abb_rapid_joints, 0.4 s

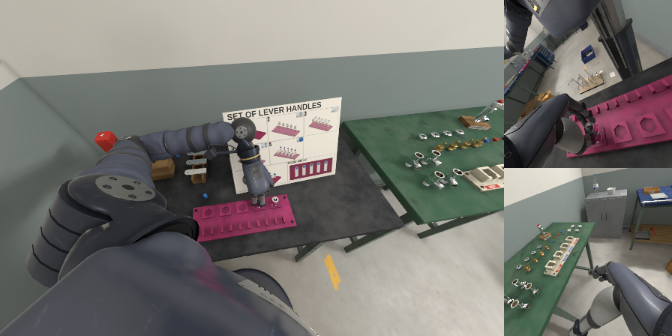R joints 52 62 -13 56 72 -71 36, 617 -613 1128, 38 57 -73, 71 -69 -17, 96, tips 15 -12 123, 21 106 124, 4 106 125, -13 107 122, -28 104 102. L joints 36 59 -45 123 101 -85 -67, 327 187 964, 1 -1 -100, 51 86 0, 14, tips 14 -31 124, 24 -59 125, 6 -61 125, -10 -42 56, -22 -41 51. Torso joints 754. Base. Head 35 52. Camera 111 44 1458, 50 35 -79, 57 -82 0
T_ROB_R: MoveAbsJ [52.0,62.3,-12.5,56.1,71.6,-71.0,36.5], vmax, fine, tool0;
T_ROB_R: g_MoveTo 96.0;
T_ROB_R: Set_thumb [15.0,-12.0,123.1];
T_ROB_R: Set_index [21.1,105.7,124.2];
T_ROB_R: Set_middle [4.0,106.4,125.3];
T_ROB_R: Set_ring [-12.5,106.7,121.6];
T_ROB_R: Set_little [-28.1,104.4,102.2];
T_ROB_L: MoveAbsJ [35.6,58.7,-44.5,123.4,100.8,-85.3,-67.5], vmax, fine, tool0;
T_ROB_L: g_MoveTo 14.4;
T_ROB_L: Set_thumb [14.2,-30.6,124.2];
T_ROB_L: Set_index [24.2,-59.1,125.3];
T_ROB_L: Set_middle [5.9,-60.9,124.6];
T_ROB_L: Set_ring [-10.4,-42.1,55.9];
T_ROB_L: Set_little [-21.9,-41.5,51.0];
Set_torso [753.7];
Set_base [0.0,0.0,0.0];
Set_head [35.0,52.1];

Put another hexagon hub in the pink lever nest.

T_ROB_R: MoveAbsJ [52.0,62.3,-12.5,56.1,71.5,-71.0,36.5], vmax, fine, tool0;
T_ROB_R: Set_index [21.1,105.6,124.2];
T_ROB_R: Set_ring [-12.6,106.7,121.6];
T_ROB_L: MoveAbsJ [29.3,64.5,-44.9,123.5,101.1,-84.2,-78.7], vmax, fine, tool0;
T_ROB_L: g_MoveTo 0.0;
T_ROB_L: Set_thumb [16.7,-47.6,119.1];
T_ROB_L: Set_index [22.2,-49.6,121.9];
T_ROB_L: Set_middle [5.7,-54.8,122.2];
T_ROB_L: Set_ring [-10.0,-41.7,56.4];
T_ROB_L: Set_little [-21.3,-41.2,51.1];
